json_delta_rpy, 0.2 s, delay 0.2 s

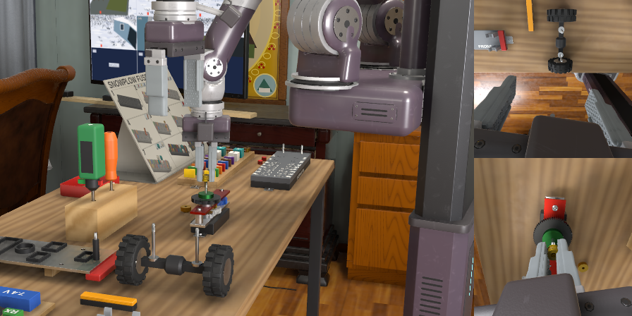R 314 155 121, 0 1 -100, 90 43 0, 14. L 200 461 315, -1 0 -100, 0 -100 0, 92. Base. Camera -332 1338 461, 43 -88 -22, -90 -44 2

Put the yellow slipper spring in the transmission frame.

{"right": {"position": {"x": -0.1, "y": 0.0, "z": -5.2}, "grip": 0.00}}
